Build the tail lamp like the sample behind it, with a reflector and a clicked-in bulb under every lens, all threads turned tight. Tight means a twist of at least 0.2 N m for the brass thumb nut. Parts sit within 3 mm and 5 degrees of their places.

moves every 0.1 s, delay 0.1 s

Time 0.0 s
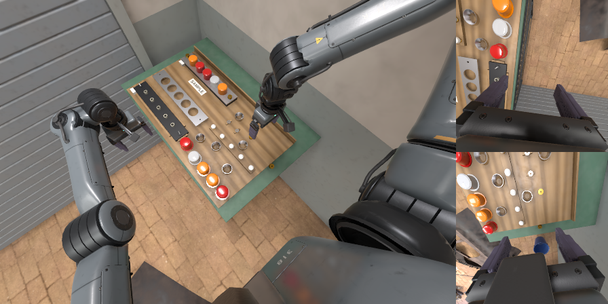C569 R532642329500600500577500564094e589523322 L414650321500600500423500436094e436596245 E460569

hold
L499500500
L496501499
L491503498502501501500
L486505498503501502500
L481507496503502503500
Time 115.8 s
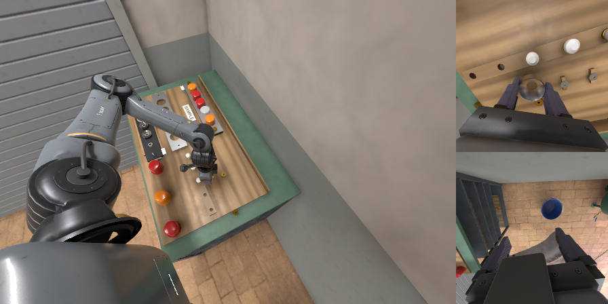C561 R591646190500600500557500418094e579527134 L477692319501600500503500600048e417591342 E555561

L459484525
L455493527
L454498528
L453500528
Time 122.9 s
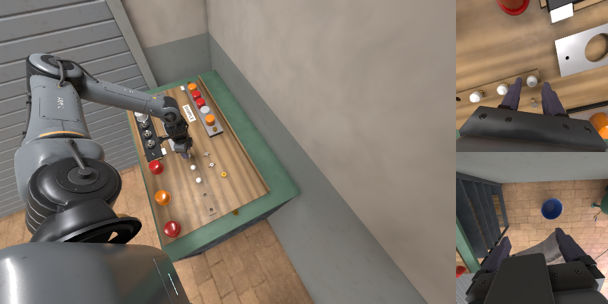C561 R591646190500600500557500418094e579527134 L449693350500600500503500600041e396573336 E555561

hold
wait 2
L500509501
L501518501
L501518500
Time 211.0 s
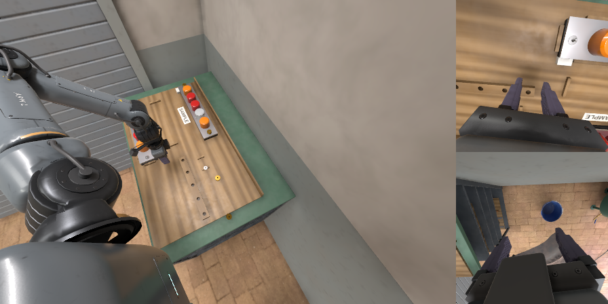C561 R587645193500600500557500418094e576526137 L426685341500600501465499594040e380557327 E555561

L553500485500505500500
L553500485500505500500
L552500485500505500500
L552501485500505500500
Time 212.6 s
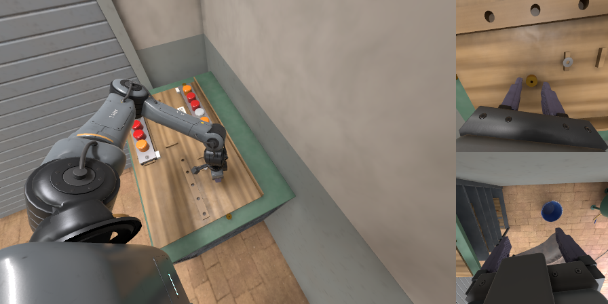C561 R587645193500600500557500418094e576526137 L484697324500600500484500599040e422595346 E555561

hold
L500508500
L500516499
L499516498
L500512499
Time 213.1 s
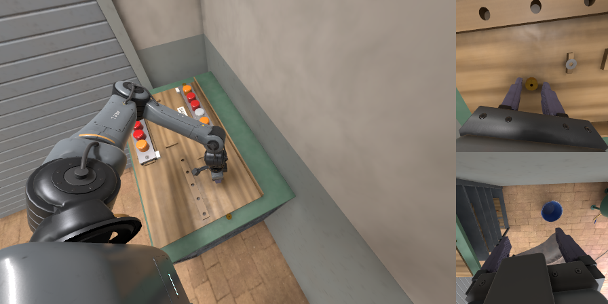C561 R587645192500600500557500418094e576526137 L484702324500600500484500599040e423596345 E555561

L500506500
hold
hold
L500500501500500500478
hold
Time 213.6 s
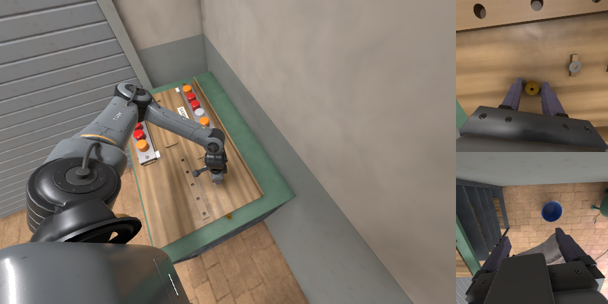C561 R587645193500600500557500418094e576526137 L484704324500600500484500599040e423598345 E555561

hold
hold
hold
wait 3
L499485500
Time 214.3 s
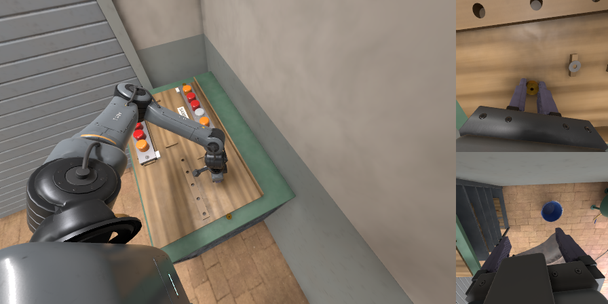C561 R587645193500600500557500418094e576526137 L484704324500600500484500599024e424598345 E555561

L496469501
L485461505500498500500
L474461508500496500500
L462470511500491500500
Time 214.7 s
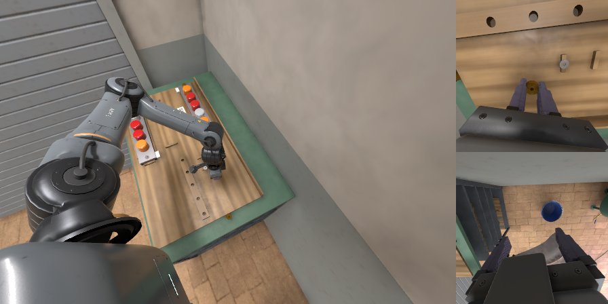C561 R587644193500600500557500418094e576526137 L481693325500600500483500598024e418592346 E555561

L455482514499486500500
L451492515499484500500
L450497515500483500500
L450500515500484500500
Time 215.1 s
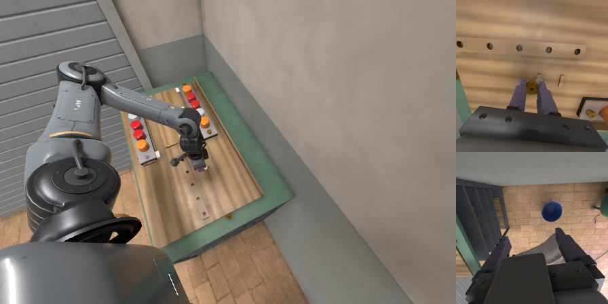C561 R587645193500600500557500418094e576526137 L462684331500600500464500593024e399577341 E555561

L449500516500484500500
L449500516500484500500e472472479
L449500515500484500500
L450500515500483500500
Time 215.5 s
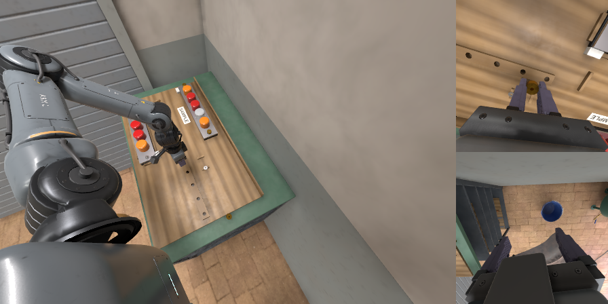C561 R587645193500600500557500418094e576526137 L439684338500600500442500581024e385564333 E555561

L449500515500483500500
L450500515500484500500
L450500515500484500500
L453499515500485500500
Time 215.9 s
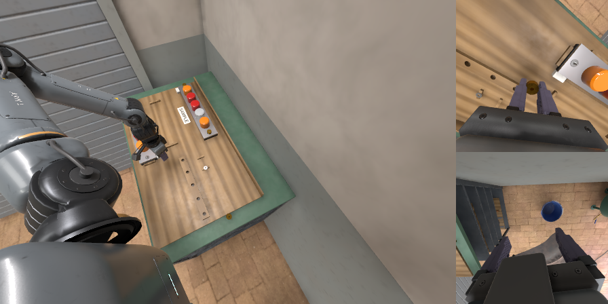C561 R587645192500600500557500418094e576526137 L417684344500600500423500564024e377553324 E555561

L458499513500487501500e491494488
L467500510500490501500e493497491
L476500507501492500500e497497495
L484500504501495500500
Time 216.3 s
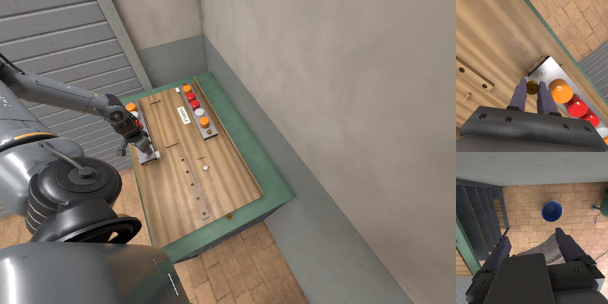C561 R587645192500600500557500418094e576526137 L398684350500600500412500547024e374550319 E555561

L490500503500497500500
L495500502500498500500
L497500501
L498500500500499500500
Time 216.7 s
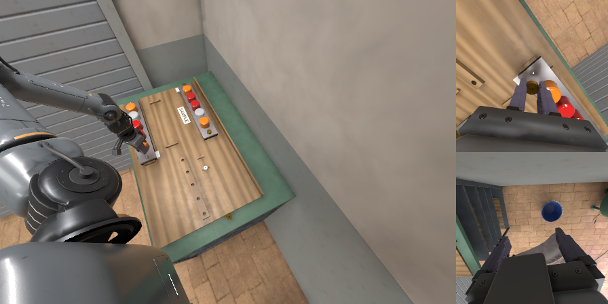C561 R587645193500600500557500418094e576526137 L393684351500600500409500542024e373549318 E555561

hold
hold
hold
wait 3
L500510499
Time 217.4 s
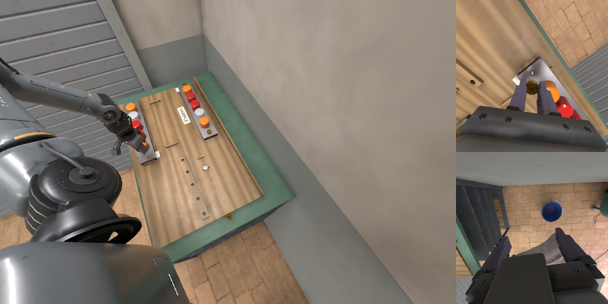C561 R587645193500600500557500418094e576526137 L393684351500600501409500541024e373549318 E555561

L499519498
L499519498
L499514499
L499510499
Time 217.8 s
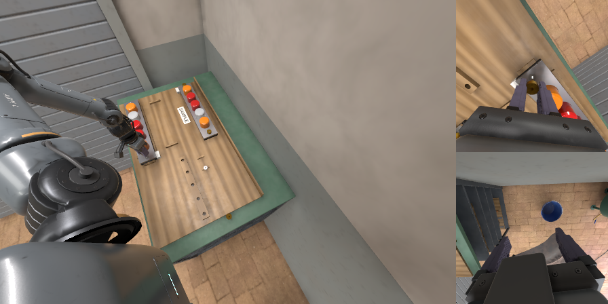C561 R587645192500600500557500418094e576526137 L392690351500600500409500541024e375553321 E555561

L500509500
L500507500
L500506500
L500508500
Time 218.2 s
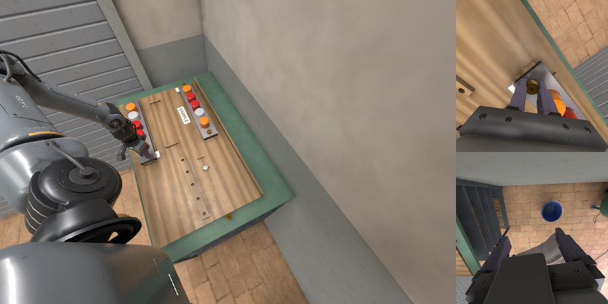C561 R587645193500600500557500418094e576526137 L392694351500600500409500541024e376555324 E555561

L500509500
L500505500
hold
hold
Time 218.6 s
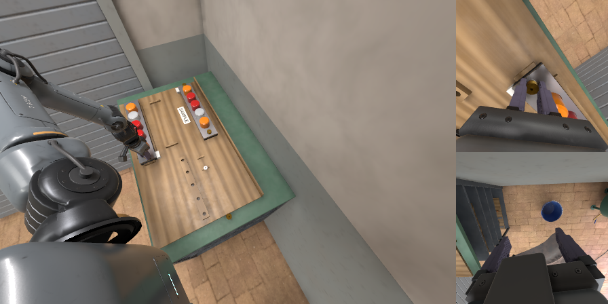C561 R587645193500600500557500418094e576526137 L392697350500600500409500541024e377557325 E555561

L500501500500523500500
L500501500500546500500
L500501500500553500500
L500501500500553500500
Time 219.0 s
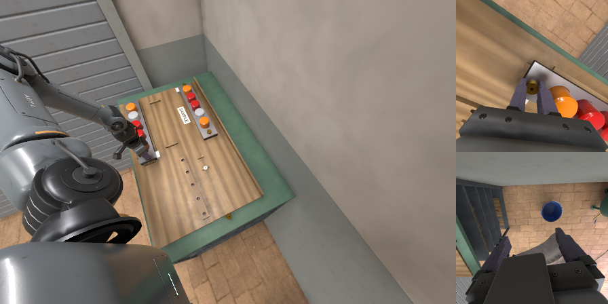C561 R587645193500600500557500418094e576526137 L392697350500600500435500576024e378557326 E555561

L500501500500553500500e502500502
L500501500500554500500
L500501500500554500500
L500501500500554500500
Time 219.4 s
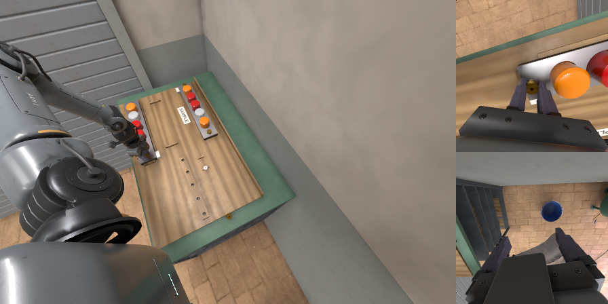C561 R587645193500600500557500418094e576526137 L392697350500600500511500599024e380556327 E555561

L500501501500554500500
L500501501500554500500
L500501501501553500500
L500501501501554500500
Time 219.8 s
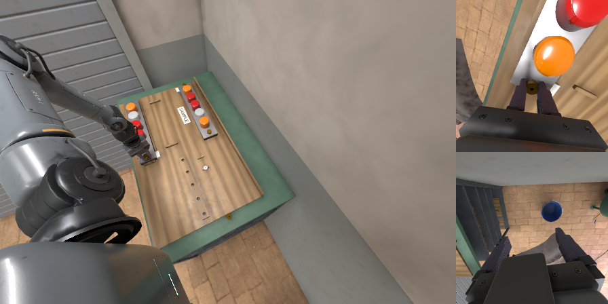C561 R587645192500600500557500418094e576526137 L392697350501600500580500560024e382555329 E555561

L500501501500554500500e502501502
L501501501500553500500
L501501501501553500500
L500501501501554500500
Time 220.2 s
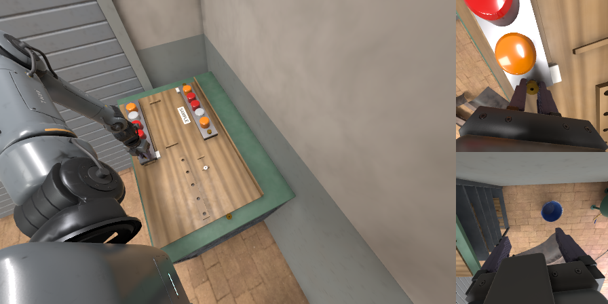C561 R587645192500600500557500418094e576526137 L392697350500600499599500484024e384555330 E555561

L501501501500554500500
L501501501500554500500
L501501501500554500500
L501501501500554500500
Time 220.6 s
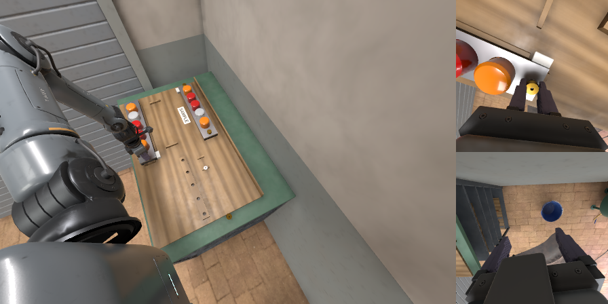C561 R587645192500600500557500418094e576526137 L392697350500600500555500417024e386554332 E555561

L501501501500554500500e501501501
L501501500500554499500
L501501500500553499500
L501501500500550500510
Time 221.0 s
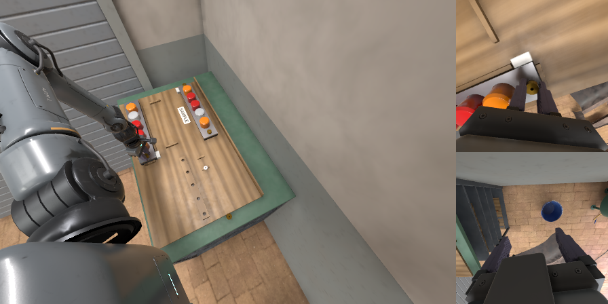C561 R587645193500600500557500418094e576526137 L392697350500600500477500403024e387554333 E555561

L501501500500531500508
L501501500500511500500
hold
hold
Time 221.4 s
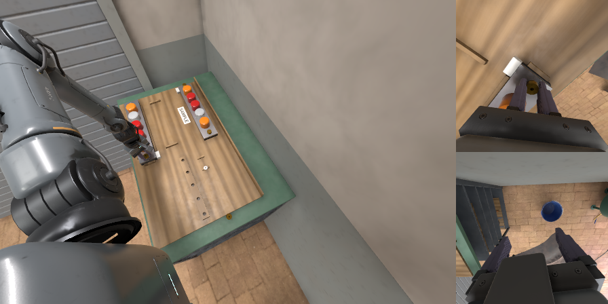C561 R587645193500600500557500418094e576526137 L392697350500600500443500418025e388553334 E555561

hold
hold
hold
L500500500500477500500
L500500500500454500500
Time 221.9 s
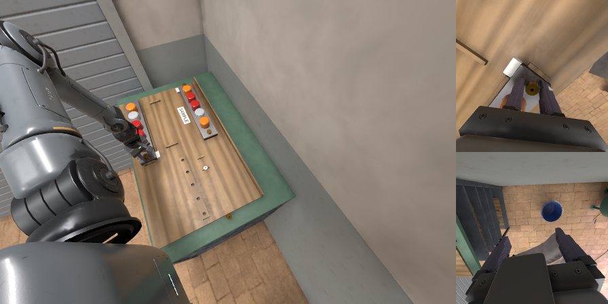C561 R587645193500600500557500418094e576526137 L392697350500600500447500415032e388554334 E555561

L499500500500447500500
L500500500500447500500
L500500500500447500500
L500500500500446500500e493502495
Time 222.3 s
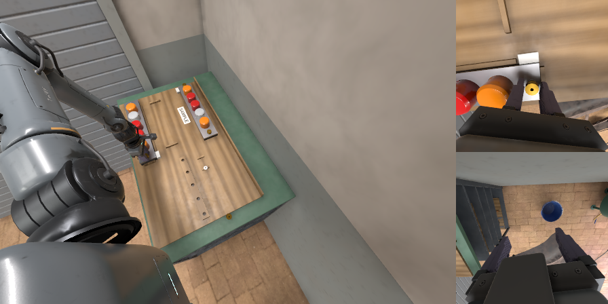C561 R587645193500600500557500418094e576526137 L392697350500600500525500403032e387554333 E555561

L500500500500446500500
L500500500500447500500
L500500500500446500500
L500500500500446500500
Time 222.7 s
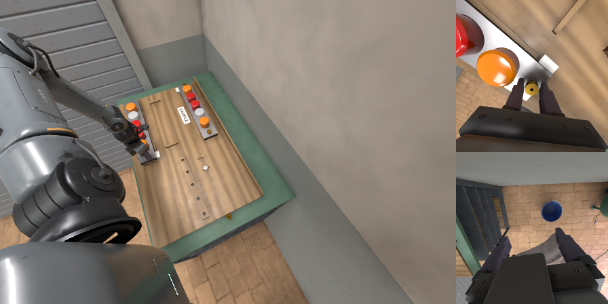C561 R587644193500600500557500418094e576526137 L392697350500600500588500453032e385555331 E555561

L500500500500446500500
L500500500500446500500
L500500500500447501500
L500500500500446501500
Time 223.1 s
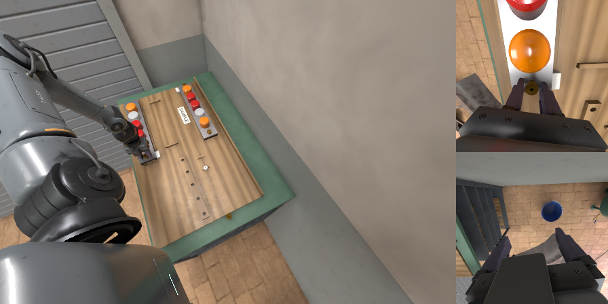C561 R587644193500600500557500418094e576526137 L392697350500600500594500533032e383555330 E555561

L501500500500446500500e494501495
L500500500500446500500
L500500500500446500500
L500500500500447500500
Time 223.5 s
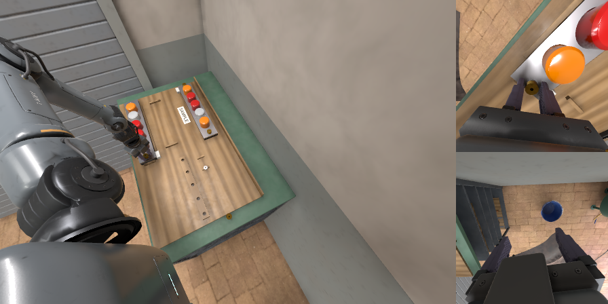C561 R587644192500600500557500418094e576526137 L392697350500600500539500592032e381556329 E555561

L500500500500447500500
L500500500500446500500
L500500500500446500500e494502495
L500500500500446500500
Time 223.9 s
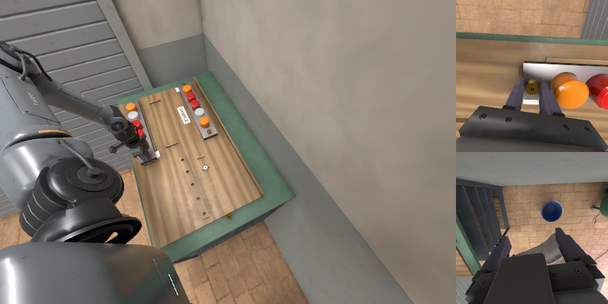C561 R587644193500600500557500418094e576526137 L392697350500600500459500591032e380556327 E555561

L499500500500447500500
L499500500500447500500
L500500500500446500500e493504494
L500500500500446500500
